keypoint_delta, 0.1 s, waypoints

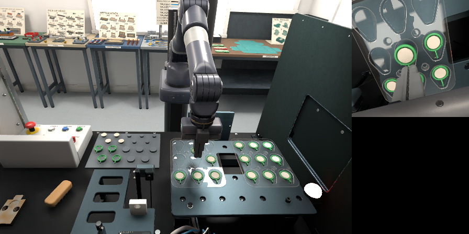R 86 458 485, 1 100 0, 100 -1 4, 1. Base. Camera 646, 2 56 83, 100 -4 0

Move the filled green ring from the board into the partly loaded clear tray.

R499508499506500500497500500 B500500500
